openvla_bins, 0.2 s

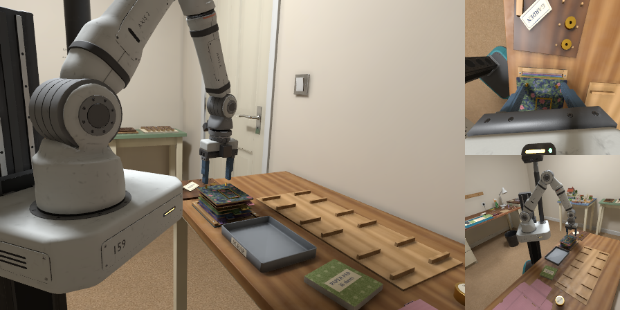R -48 70 930, -8 96 26, 80 -10 59, 75. Base. Camera 363, 4 -98 -22

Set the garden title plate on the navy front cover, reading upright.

114 127 148 138 102 130 174 128 128 128
